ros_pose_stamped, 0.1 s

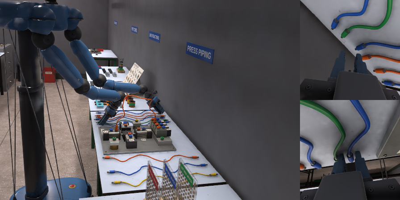R 306 140 818, -52 -20 -83, 35 -93 0, 24. L 704 372 859, 68 7 -73, -60 64 -48, 24. Base. Camera 776 -1657 1559, -8 95 -29, 99 10 7
right_pose: {position: {x: 0.3060, y: 0.1404, z: 0.8177}, orientation: {x: 0.942, y: 0.173, z: -0.283, w: 0.052}}
right_gripper: {position: 0.0244}
left_pose: {position: {x: 0.7037, y: 0.3716, z: 0.8594}, orientation: {x: -0.405, y: 0.838, z: -0.122, w: 0.344}}
left_gripper: {position: 0.0238}
base: {forward: 0.0000, left: 0.0000, turn_left: 0.000}

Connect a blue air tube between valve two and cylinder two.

right_pose: {position: {x: 0.3044, y: 0.1392, z: 0.8164}, orientation: {x: 0.942, y: 0.173, z: -0.285, w: 0.051}}
right_gripper: {position: 0.0004}
left_pose: {position: {x: 0.7040, y: 0.3719, z: 0.8593}, orientation: {x: -0.405, y: 0.838, z: -0.122, w: 0.344}}
base: {forward: -0.0001, left: 0.0002, turn_left: 0.000}
